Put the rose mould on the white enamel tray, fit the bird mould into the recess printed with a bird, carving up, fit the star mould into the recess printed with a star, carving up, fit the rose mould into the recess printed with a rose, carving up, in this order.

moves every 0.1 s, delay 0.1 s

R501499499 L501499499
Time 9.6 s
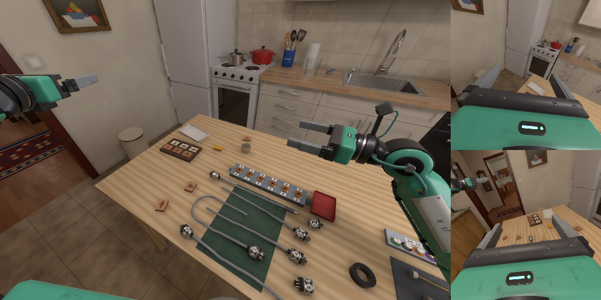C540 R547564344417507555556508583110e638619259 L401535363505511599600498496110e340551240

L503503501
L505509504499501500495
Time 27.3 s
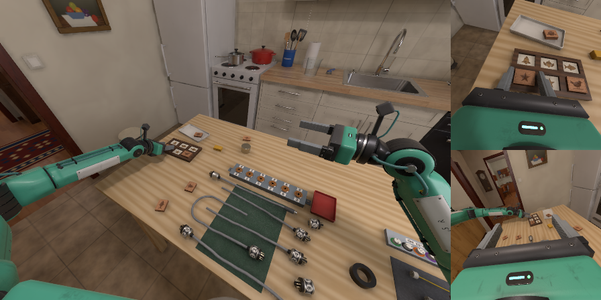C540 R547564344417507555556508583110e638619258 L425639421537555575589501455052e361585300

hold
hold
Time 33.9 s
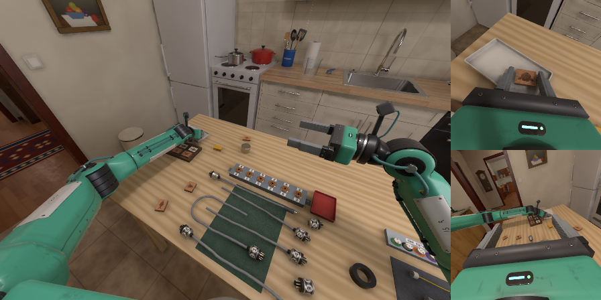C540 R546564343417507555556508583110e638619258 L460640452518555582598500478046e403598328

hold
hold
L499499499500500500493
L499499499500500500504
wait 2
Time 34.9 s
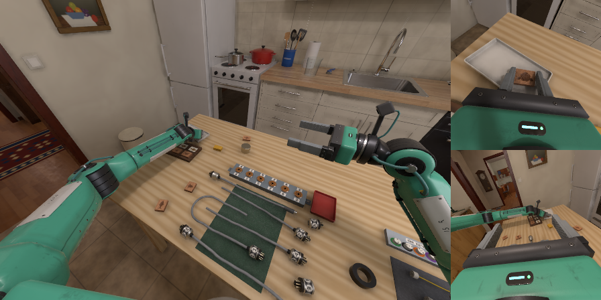C540 R546564343417507555556508583110e638619258 L460640452518555582598500478044e403598328

L497475496500501500500
L492470492500503500500
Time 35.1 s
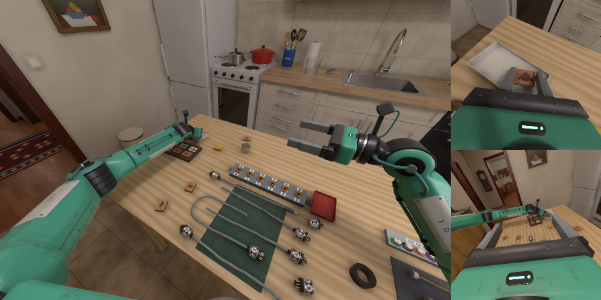C540 R546564343417507555556508583110e638619258 L460636452518555582598500478044e402597328

L484467484500505500500
L476467478500506500500
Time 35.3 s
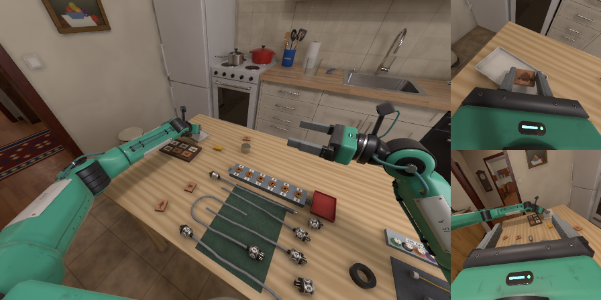C540 R546564343417507555555508583110e638619258 L457630450520555581597500475044e398594327

L469476472500507500500
L464486468500507500500
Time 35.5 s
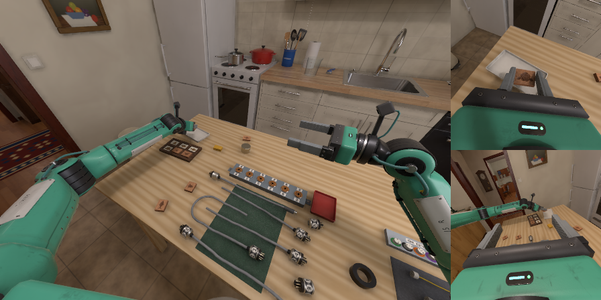C540 R546564343417507555555508583110e638619258 L452623445524555580596500471044e390590324

L462494466500506500500
L462499466500506500500
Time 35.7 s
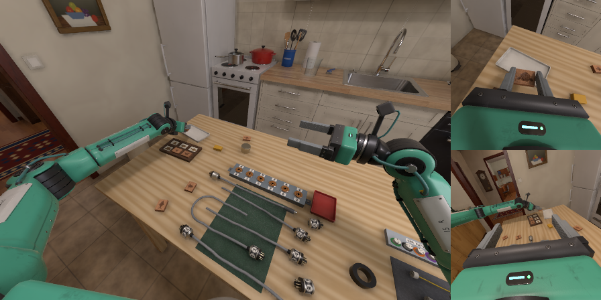C540 R547564343417507555555508583110e638619258 L444621438528555579594501467044e380588318

L463506467500506500500
L465512469500506500500
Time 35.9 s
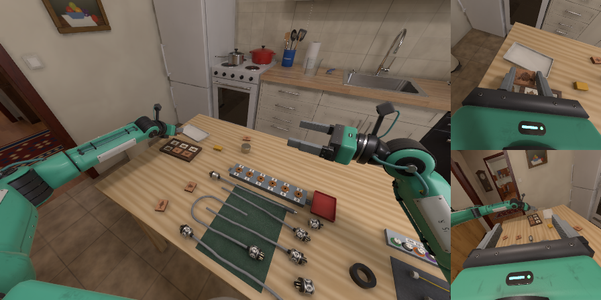C540 R547564343417507555555508583110e638619258 L436621431531555578593501463044e371586311

L472519474499505500500
L480522482500505500500
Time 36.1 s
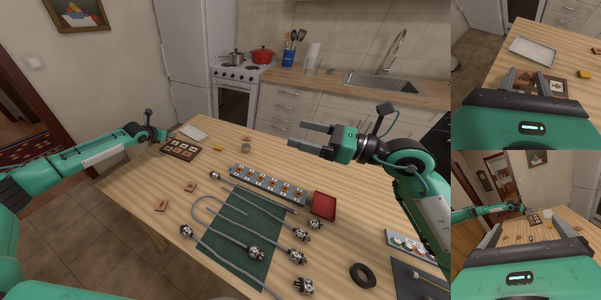C540 R547564344417507555555508583110e638619258 L429624425534555576591501459044e364584304

L490520490500504500500
L495515494
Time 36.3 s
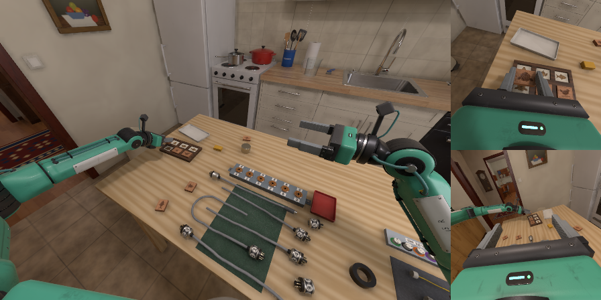C540 R547564344417507555556508583110e638619258 L425630422537555575590501456044e361584300

L499506497500501500500
hold
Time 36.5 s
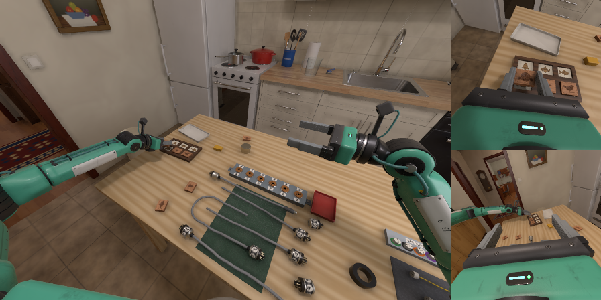C540 R547564344417507555556508583110e638619258 L424632421537555575589500455044e360584299

L500499499
hold
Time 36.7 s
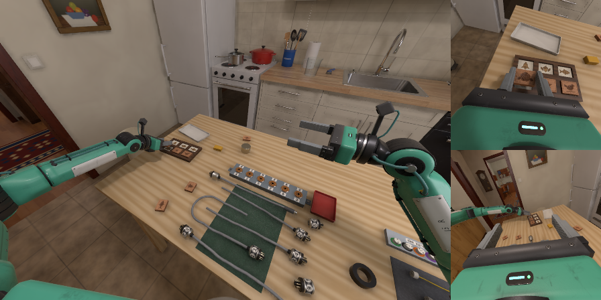C540 R547564344417507555556508583110e638619258 L424632421538555574589500455044e360584299

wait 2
L501499499
L502499499
hold
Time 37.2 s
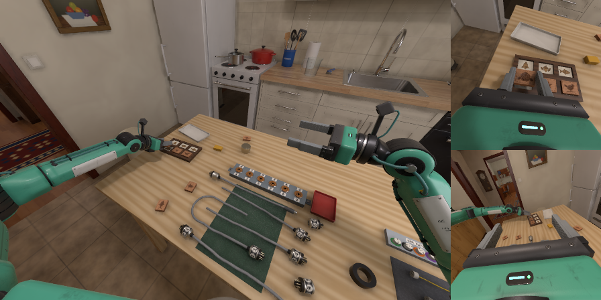C540 R547564344417507555556508583110e638619258 L424633421538555574589500455044e360584299

hold
hold
L500503499
